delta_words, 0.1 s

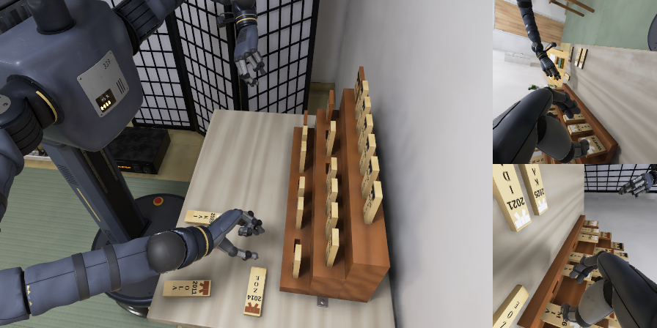R -15 684 360, 77 62 -11, 15 -2 99, 44, tips 15 17 124, 23 77 126, 6 76 126, -10 40 65, -22 39 59. L 5 588 848, 48 84 -24, 45 0 89, 44, tips 15 -17 124, 24 -76 125, 7 -76 125, -9 -40 66, -21 -39 59. Base. Camera 1585, -4 76 65, 100 5 0

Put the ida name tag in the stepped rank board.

R left 23 down 4 away 11 tipaway 2 cw 1 tipleft 10 open 1t500500500i500500500m500501500r500500501l501500499 L right 0t500500500i500500500m500500500r500500499l500500500 B500500500
